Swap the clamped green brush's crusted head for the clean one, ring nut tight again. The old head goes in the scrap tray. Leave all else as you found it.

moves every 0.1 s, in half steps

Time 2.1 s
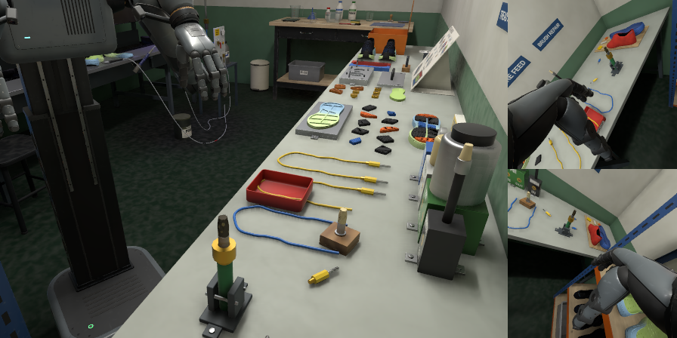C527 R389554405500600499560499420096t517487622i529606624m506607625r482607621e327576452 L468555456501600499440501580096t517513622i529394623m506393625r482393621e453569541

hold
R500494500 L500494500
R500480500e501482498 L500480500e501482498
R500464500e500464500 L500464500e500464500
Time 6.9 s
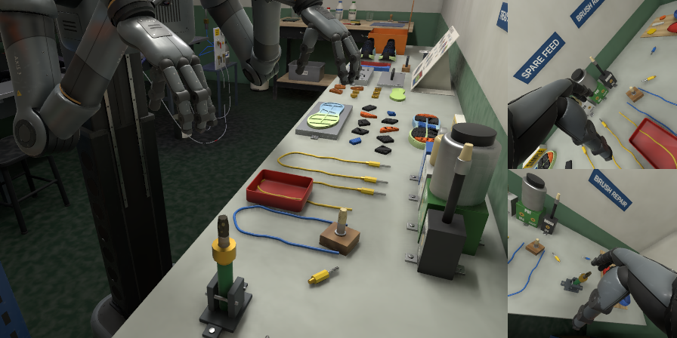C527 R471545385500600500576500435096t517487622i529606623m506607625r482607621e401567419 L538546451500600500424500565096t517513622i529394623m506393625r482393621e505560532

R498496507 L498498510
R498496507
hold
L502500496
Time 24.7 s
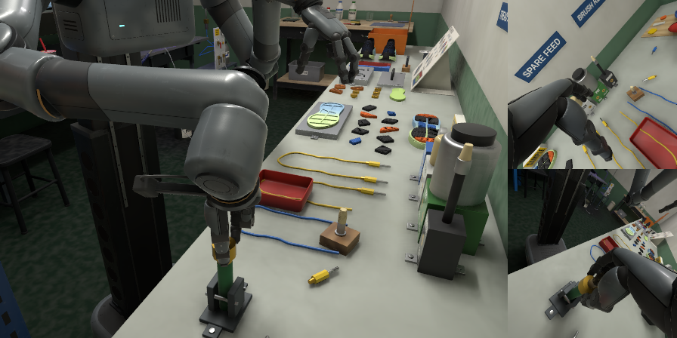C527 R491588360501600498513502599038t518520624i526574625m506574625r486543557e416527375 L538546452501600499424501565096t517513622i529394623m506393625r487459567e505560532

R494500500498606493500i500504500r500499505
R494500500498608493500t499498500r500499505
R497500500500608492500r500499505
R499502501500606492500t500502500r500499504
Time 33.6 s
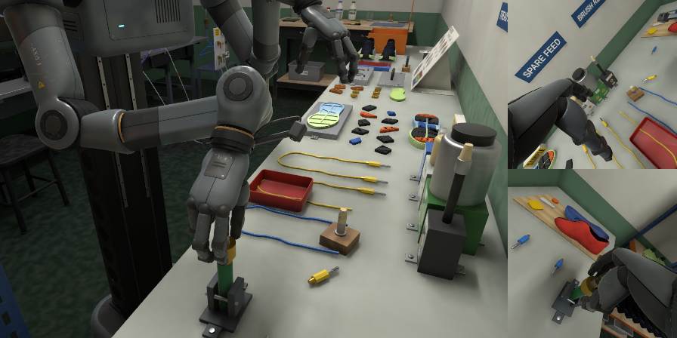C527 R490588360500600500460500408043t517517623i526577625m506577625r487540567e417561411 L538545453501600499424501565096t517513622i529394623m506393625r487459567e505560532

hold
R500500500
Rt500505500i500495500m500494500
R499500499t500510500i499490500m500489500
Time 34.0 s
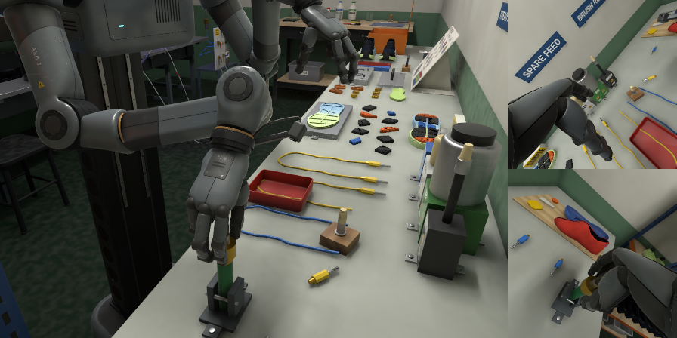C527 R490588360500600500460500408039t517519623i526574625m506574625r487540567e417561411 L538545453501600499424501565096t517513622i529394623m506393625r487459567e505560532

Rt500511500i499488500m500487500
Rt500511500i499490500m500500499
R500500503500494500500t500505499i500498499m500496498r500500499
R502500504500480500500t502519494i499492497m500490495r500500497
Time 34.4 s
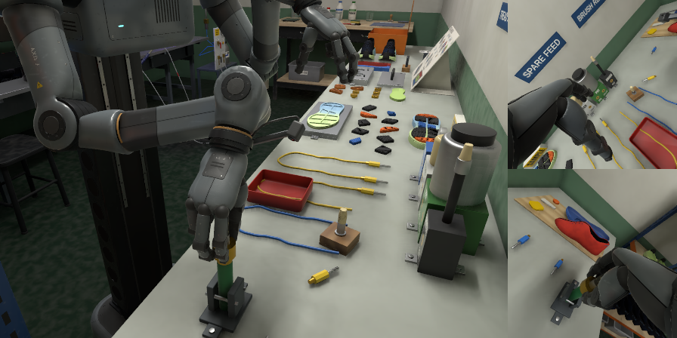C527 R490588360500600500464500407029t517525624i526570625m506571625r487540566e416561411 L538545452501600499424501565096t517513622i529394623m506393625r487459567e505560532

R500500503500456500500t502524492i499488496m500486495
R501500501501420499500t502521493m500487495r500500497e420502472
R500498500503394500500t502523492i499485496m500484495r500500497
R500496500503386500500t503525492i499485496r500500497
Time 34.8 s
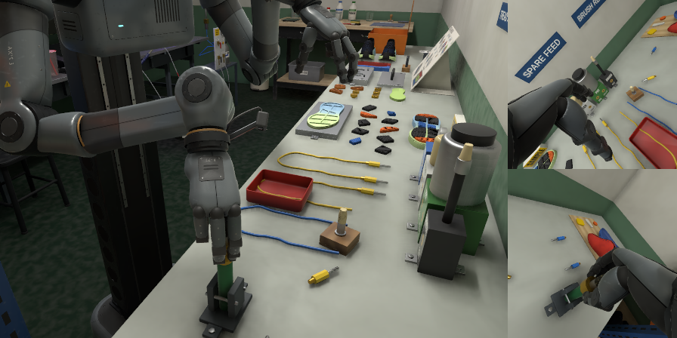C527 R490587360499600500526500403027t517526623i526569625m506569625r487540562e401561406 L538545452501600499424501565096t517513622i529394623m506393625r487459567e505560532

R501496501501386499500t504529489i499484495m500483494r500500497e405470453
R501498501501386499500t504533487i499483495m500482493r500500497
R501498501503386497500t504534487i499483495m500482493
R501498501504388498500r500501498
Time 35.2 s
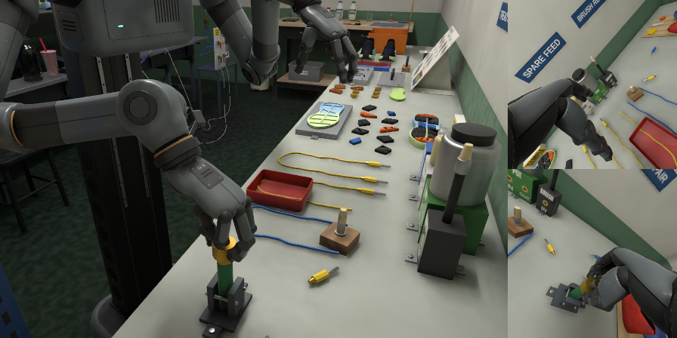C527 R490587360499600500590500457026t516525623i525568624m506568625r487540559e383553395 L538545452501600499424501565096t517513622i529394623m506393625r487459567e505560532

R503498500503388500500r500501498
R501498499501386499500
R501498499501386499500e542450449
R504498498503386500500t505535486r500501499
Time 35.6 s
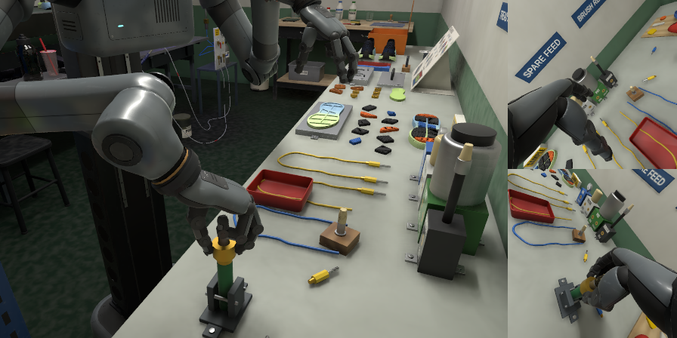C527 R490587360500600499592501539026t517525623i525567624m506568624r487541557e384539381 L538545453501600499424501565096t517513622i529394623m506393625r487459567e505560532

R503496497503386500500
R504496498503386500500
R503496500501384501500
R504496501501384501500
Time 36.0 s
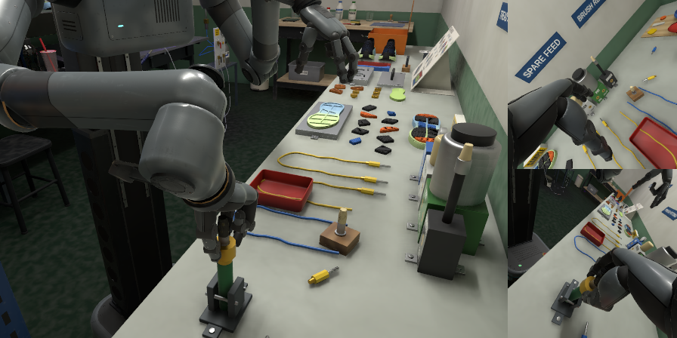C527 R490587360501600500530500595026t518525623i525568625m506568625r486542557e405533376 L538545452501600499424501565096t517513622i529394623m506393625r487459567e505560532

R504496501501384501500
R504494501500384503500e610450509
R503494500500406503500e582444504
R503494500499452501500
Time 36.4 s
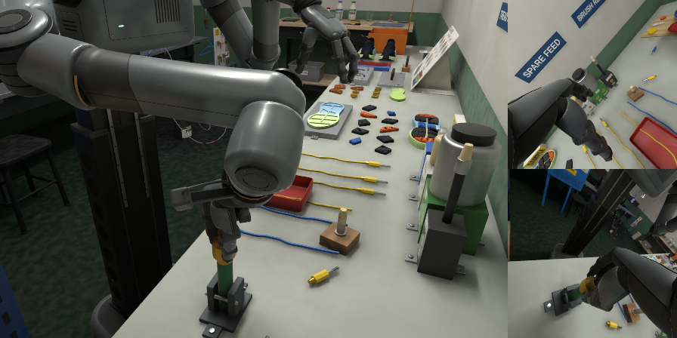C527 R490587360501600501459499591026t518526623i526569625m506568625r486542557e426523377 L538545453501600499424501565096t517513622i529394623m506393625r487459567e505560532

R501492501499486501500
Rt502533487i499481494r500501500
hold
R501494501
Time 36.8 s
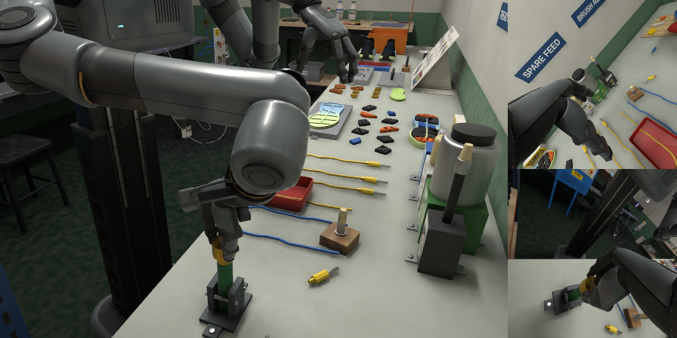C527 R490587360500600501457499590026t518526623i525569625m506568625r486543556e428522377 L538545452501600500424501565096t517513622i529394623m506393625r487459567e505560532

Re503512505
Re505522512
Re504524514
hold
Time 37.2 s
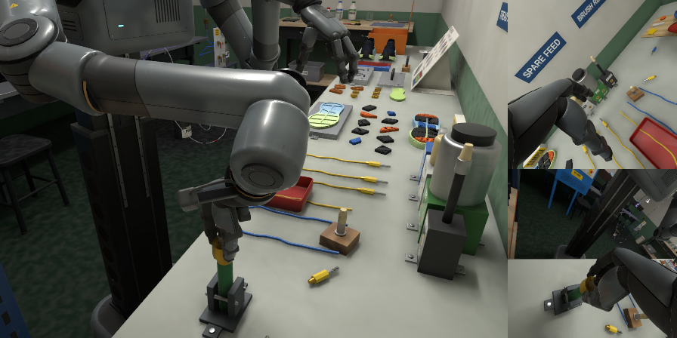C527 R490587360500600501457499591026t518526623i525569625m506568625r486543556e428526379 L538545452501600499424501565096t517513622i529394623m506393625r487459567e505560532

hold
R503494503499498501500t502532488i499482494m500483493
R503498503t501516496i499491498m500491497
R501500501499500501500t500499500i500501500m500500501
